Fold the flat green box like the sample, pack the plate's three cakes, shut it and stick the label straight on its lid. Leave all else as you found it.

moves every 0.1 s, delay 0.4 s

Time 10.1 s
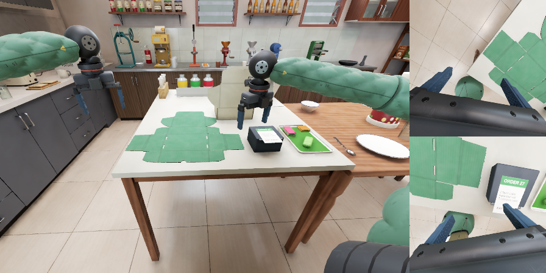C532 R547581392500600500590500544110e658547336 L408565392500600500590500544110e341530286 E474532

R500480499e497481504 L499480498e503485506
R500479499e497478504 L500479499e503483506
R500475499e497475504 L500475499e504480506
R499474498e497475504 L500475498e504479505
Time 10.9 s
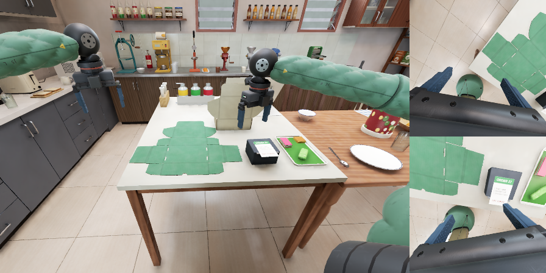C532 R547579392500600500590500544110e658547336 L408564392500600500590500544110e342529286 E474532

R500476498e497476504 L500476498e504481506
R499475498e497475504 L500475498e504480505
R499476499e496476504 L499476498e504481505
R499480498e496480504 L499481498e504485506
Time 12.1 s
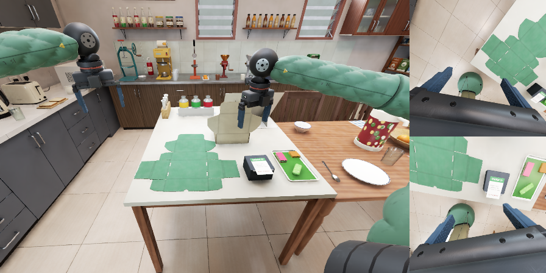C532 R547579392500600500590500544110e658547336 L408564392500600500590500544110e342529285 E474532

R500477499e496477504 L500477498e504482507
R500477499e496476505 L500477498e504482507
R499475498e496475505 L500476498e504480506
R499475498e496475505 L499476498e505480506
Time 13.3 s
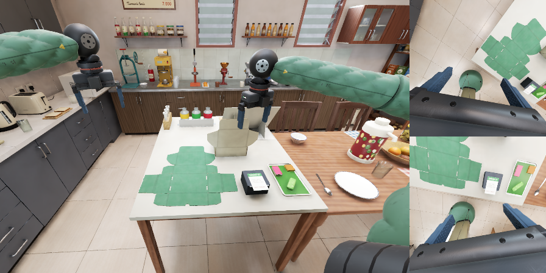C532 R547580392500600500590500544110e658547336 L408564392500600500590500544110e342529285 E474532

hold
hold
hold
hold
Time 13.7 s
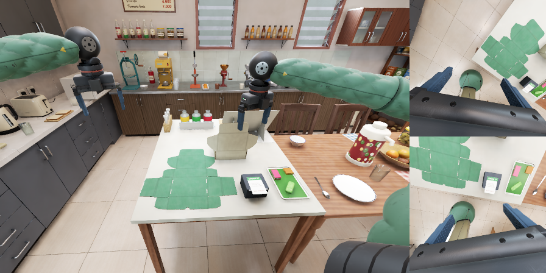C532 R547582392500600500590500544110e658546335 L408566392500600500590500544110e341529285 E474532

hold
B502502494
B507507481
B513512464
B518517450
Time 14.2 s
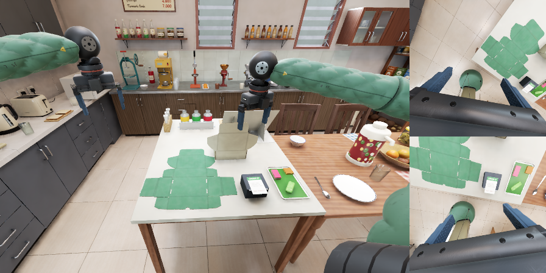C532 R547581391500600500590500544110e658546335 L408566392500600500590500544110e341529285 E474532

B522521439
B525524431
B527524428
R501497497 B527524427
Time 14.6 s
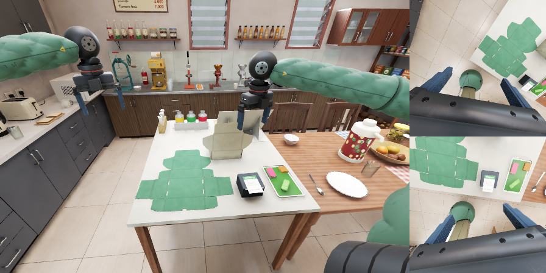C532 R546581392500600500590500544110e658546337 L408565392500600500590500544110e341529286 E474532

B525522433
B521519441
B516515455
B510510470
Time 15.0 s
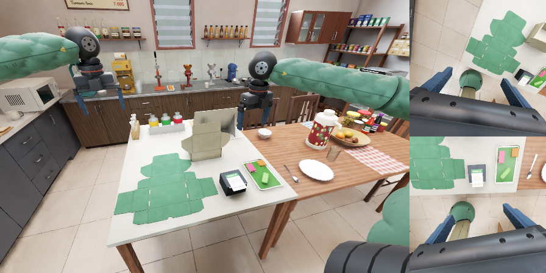C532 R546581392500600500590500544110e658546336 L408566392500600500590500544110e342529285 E474532

hold
hold
hold
hold
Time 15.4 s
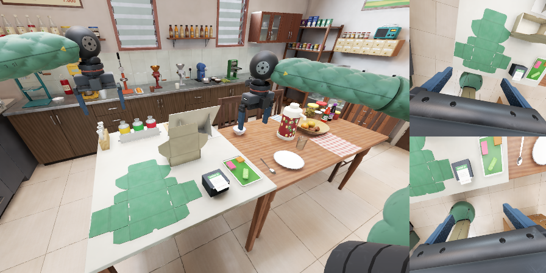C533 R547581391500600500590500544110e659546334 L409566391500600499590500544110e342529284 E474532

hold
hold
L499499499
hold
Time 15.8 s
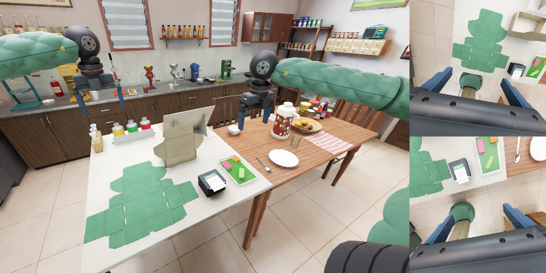C532 R547581391500600500590500544110e659546335 L409565391500600500590500544110e341529285 E474532

hold
hold
hold
E509505
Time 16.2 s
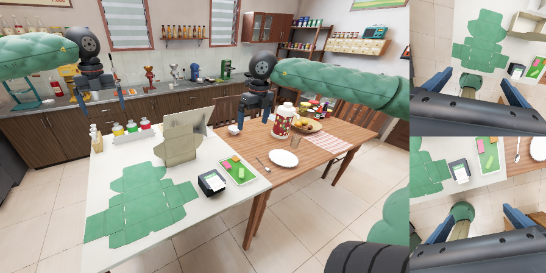C533 R547581392500600500590500544110e658546335 L408566392500600500590500544110e341529285 E474532

E532518
E562534
E585546
E587547
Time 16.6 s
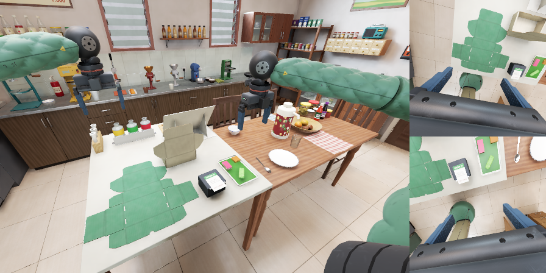C532 R547581391500600500590500544110e658546335 L408565392500600500590500544110e341529285 E474532

E566535
hold
hold
hold
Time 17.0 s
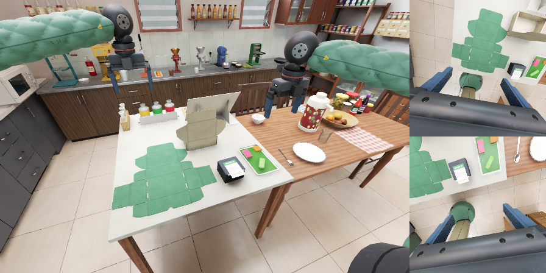C539 R578579380500600500597500526110e676544303 L442563406500600500597500526110e355526315 E485538

hold
hold
hold
hold
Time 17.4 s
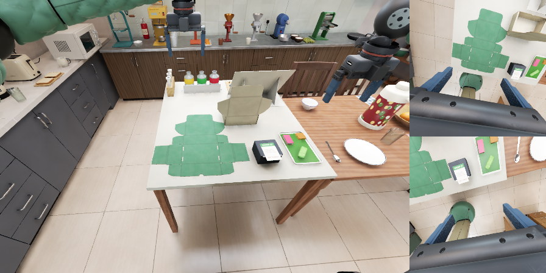C545 R610576359500600500600500504110e689541262 L483560415500600500600500504110e379524345 E498545

L499499498
L500499497500499499500
L502500496499498497500
L504501495498497495500e504505503
L506502493497496494500e504504503
L508501491496495493500e503506503
L510502489495494490500e500507502
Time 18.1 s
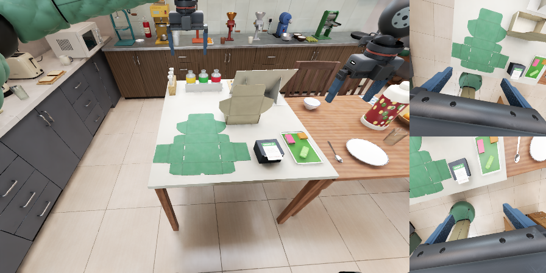C546 R610576359500600500600500503110e689541261 L485560415501600500600499504110e379524346 E498545

L512502488494493489500e500508502
L514500487493491488500e498509501
L516499485491490486500e497511501
L517497484489488485500e496510500
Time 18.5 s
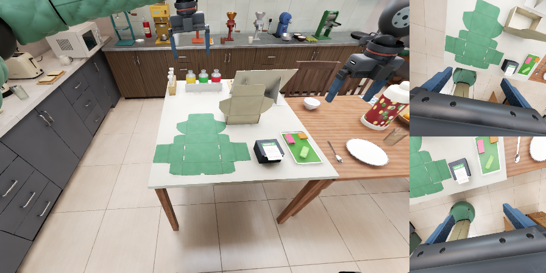C546 R610576359500600500600500503110e689541261 L488562412510599495599491510110e378525345 E498545

L518496483487487484500e495512500
L519493482485485483500e495512500
L520489483483483482500e493513499
L519485484481482482500e494511499
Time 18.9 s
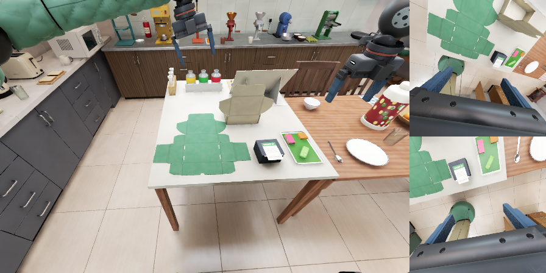C546 R610576359500600500600500503110e689541261 L495562407529595487594475525110e375527344 E498545

L518481485478481482500e492513498
L517478487476480482500e492515498
L515475491473479482500e492516498
L511472495470478481500e489517496
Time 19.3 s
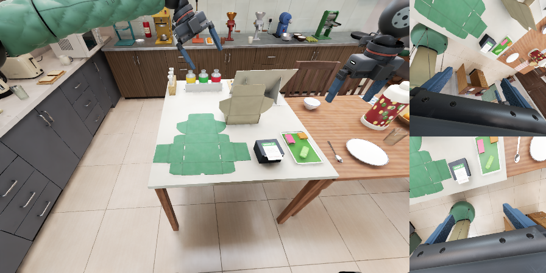C546 R610576359500600500600500503110e689541261 L503559401554580476577463552110e370530342 E498545

L508470499468478482500e490515496
L504469504465478482500e489516495
L500469509462478482500e488517494
L494470514459478482500e487517493
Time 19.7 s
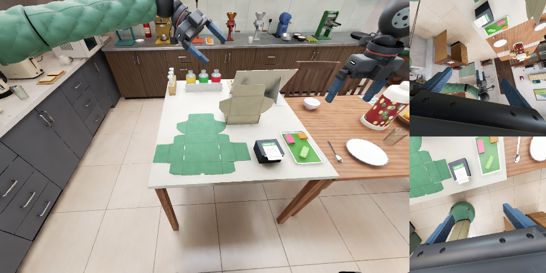C546 R611576359500600500600500503110e689541261 L511551397579554472549473583110e364534340 E498545

L489473520457478483500e488516493
L484479524455479483500e487517492
L480485528454480483500e489517493
L475491531453481483500e487517491
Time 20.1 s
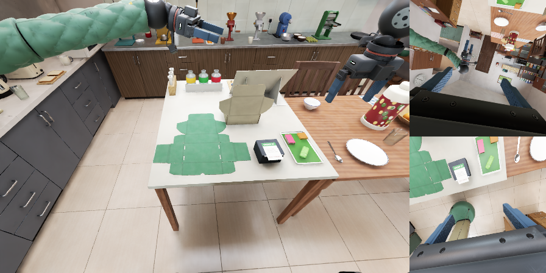C546 R611576359500600500600500503110e689541261 L512539400596519481516513598110e358539336 E498545

L471500533450481483500e488517491
L468509533450482483500e489514491
L466518530450483483500
L464526528449483483500
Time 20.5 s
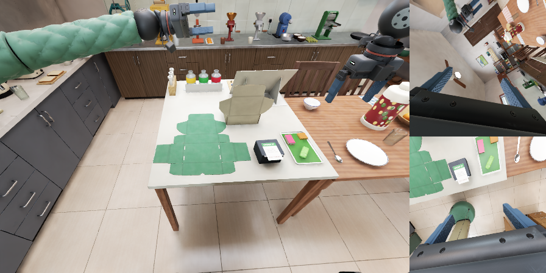C546 R611576359500600500600500503110e690541261 L506531411599492508500570571110e351544331 E498545

L464534522449484484500
L463542517449484484500
L464549510449483484500e488511488
Re498496507 L469555503449482486500e493511492
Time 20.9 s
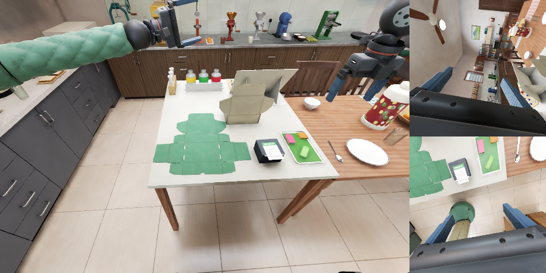C546 R611575359500600500600500503110e690541262 L493536425590488542510599507110e344548325 E498545

L477556498453483490500
L484555494457483494500
L487551490461482496500e505499507
L488548485463482498500
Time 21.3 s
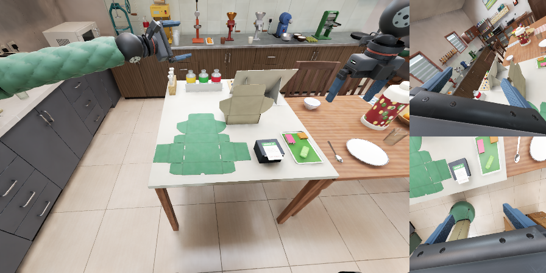C546 R611576359500600500600500503110e690541262 L479555432577509564537574444110e337553319 E498545

L486546480465482499500
L484544476467482499500
L483541473468481500500
L484535471471482502500
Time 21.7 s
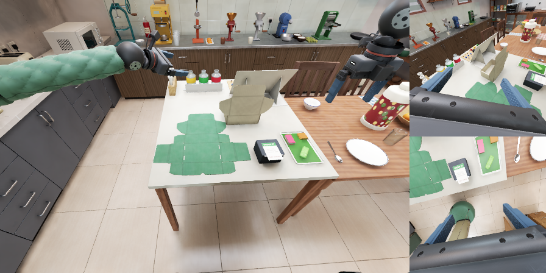C546 R611576359500600500600500503110e690541262 L472578429562543566560528425110e336556318 E498545

L485531469473482503500
L485529468474483504500
L485525468476484505500
L485521468479485506500
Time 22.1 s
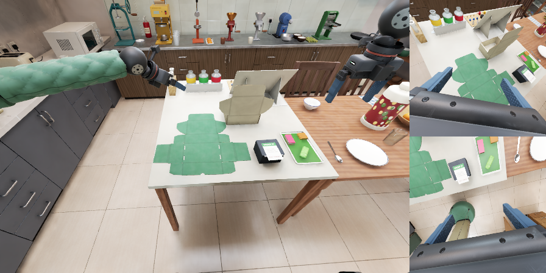C545 R611576359500600500600500503110e690541262 L466597420546571553579494438110e336556318 E498545

L485516470481486506500e504504505
L485514471483487506500e506506506
L486512473485488506500e506505506
L488508475487489506500e504502505
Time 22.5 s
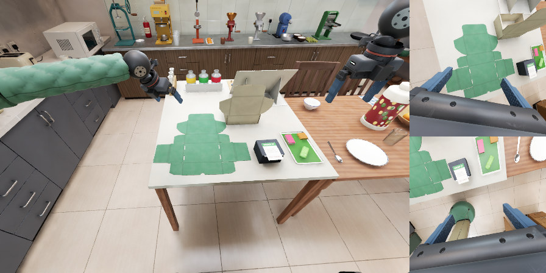C545 R611576359500600500600500503110e690541262 L460609407531589533592482464110e337556319 E498545

L489507477488491506500e504503505
L491504481490493505500e506504506
L492502483492494505500
L493502486494495504500
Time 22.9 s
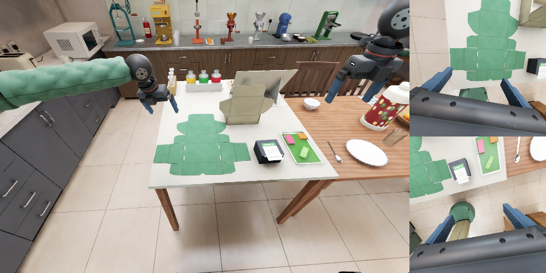C545 R611577359500600500600500503110e690542262 L454615396518597516598484486110e337557319 E498545

L494502489495496503500
L495500493496497502500
L497500495
hold
